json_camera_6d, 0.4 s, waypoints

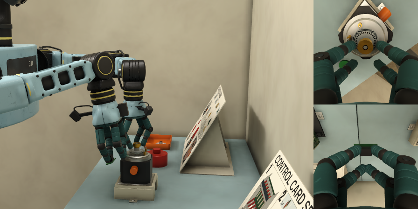R -102 123 1011, 19 97 16, 10 -18 98, 12, tips 19 -13 130, 19 15 131, -19 5 130, -19 -5 130. L -72 116 1269, -1 98 19, -80 11 -59, 31, tips 19 24 131, 19 -23 131, -19 -22 131, -19 22 131. Base. Camera 513, 1 -98 -19
{"right": {"position": [-0.102, 0.123, 1.011], "rotation": [-0.977, 0.172, 0.126, 0.096, -0.177, 0.980], "gripper": 0.012, "thumb": [0.019, -0.013, 0.130], "index": [0.019, 0.015, 0.131], "middle": [-0.019, 0.005, 0.130], "ring": [-0.019, -0.005, 0.130]}, "left": {"position": [-0.072, 0.116, 1.269], "rotation": [0.596, 0.157, -0.787, -0.803, 0.108, -0.586], "gripper": 0.031, "thumb": [0.019, 0.024, 0.131], "index": [0.019, -0.023, 0.131], "middle": [-0.019, -0.022, 0.131], "ring": [-0.019, 0.022, 0.131]}, "base": [0.000, 0.000, 0.000]}

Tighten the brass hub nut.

{"right": {"position": [-0.102, 0.123, 1.011], "rotation": [-0.977, 0.172, 0.126, 0.096, -0.175, 0.980], "gripper": 0.000, "thumb": [0.020, 0.003, 0.123], "index": [0.015, -0.010, 0.118], "middle": [-0.019, -0.017, 0.116], "ring": [-0.019, 0.017, 0.116]}, "left": {"position": [-0.079, 0.120, 1.250], "rotation": [0.978, -0.033, 0.204, 0.207, 0.189, -0.960], "gripper": 0.031, "thumb": [0.019, 0.024, 0.131], "index": [0.019, -0.023, 0.131], "middle": [-0.019, -0.023, 0.131], "ring": [-0.019, 0.023, 0.131]}, "base": [0.000, 0.000, 0.000]}
